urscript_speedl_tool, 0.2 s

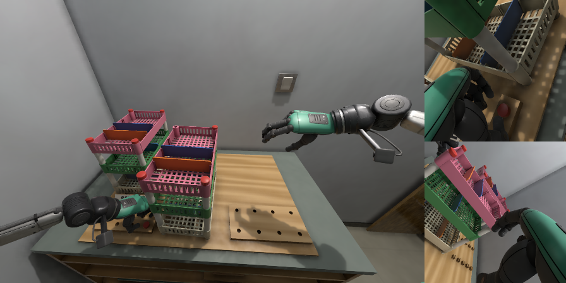R 200 244 355, -34 84 41, -91 -41 8, 70, tips 15 4 124, 23 89 125, 6 89 125, -10 41 66, -21 39 59. L -236 516 257, 0 100 0, -68 0 -73, 19, tips 17 -24 106, 17 -71 108, 6 -44 74, -10 -40 66, -22 -39 60. Base. Camera 1440, 0 56 83, 100 0 0

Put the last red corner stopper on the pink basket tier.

speedl(in_tool([0.000, 0.000, 0.000, 0.00, 0.00, 0.00]), a=5) # right
rq_move(69) # right
set_thumb([0.000, 0.000, 0.000]) # right
set_index([0.000, 0.000, 0.000]) # right
set_middle([0.000, 0.000, 0.000]) # right
set_ring([0.000, 0.000, 0.000]) # right
set_little([0.000, 0.000, 0.000]) # right
speedl(in_tool([-0.002, 0.002, 0.033, 0.00, 0.00, 0.00]), a=5) # left
rq_move(206) # left
set_thumb([0.000, 0.000, 0.000]) # left
set_index([0.000, 0.000, 0.000]) # left
set_middle([0.000, 0.000, 0.000]) # left
set_ring([0.000, 0.000, 0.000]) # left
set_little([0.000, 0.000, 0.000]) # left
set_base([0.000, 0.000, 0.00])
